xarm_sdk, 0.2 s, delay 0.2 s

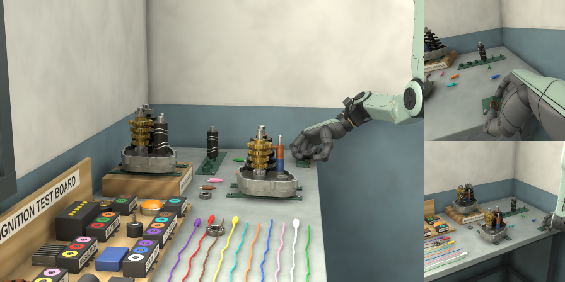R 369 -216 14, 29 60 -74, 87 -50 -6, 21, tips 22 28 129, 23 84 130, 8 53 90, -13 49 80. Base. Camera 430 1606 457, 12 -97 -21, -99 -13 0
arm.set_servo_cartesian([369.3, -216.4, 13.9, -175.4, -41.8, 57.1])
arm.set_gripper_position(152)
arm.move_thumb(22.3, 28.4, 129.0)
arm.move_index(22.6, 83.6, 130.2)
arm.move_middle(8.2, 52.6, 89.9)
arm.move_ring(-13.1, 48.6, 79.8)
base.move(0.0, 0.0, 0.0)

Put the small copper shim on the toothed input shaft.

arm.set_servo_cartesian([369.4, -216.3, 5.1, -175.1, -41.7, 56.7])
arm.set_gripper_position(156)
arm.move_thumb(22.4, 28.3, 129.0)
arm.move_index(22.6, 83.7, 131.0)
arm.move_middle(8.2, 52.7, 89.1)
arm.move_ring(-13.2, 48.5, 80.1)
